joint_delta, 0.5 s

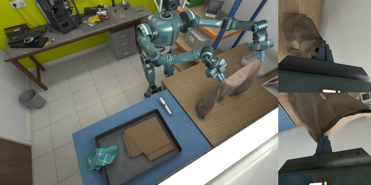R joints 94 12 -63 59 72 -71 37, 679 -6 385, 56 42 -71, -25 91 33, 3. L joints 95 42 -65 70 66 -79 -66, 677 320 394, 67 -1 -74, 74 0 67, 2. Torso joints 406. Base. Camera 910 -645 1021, -50 21 -84, 44 90 -4

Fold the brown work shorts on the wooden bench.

R495501499502498502500497 L494504501505500503502498 B500500500
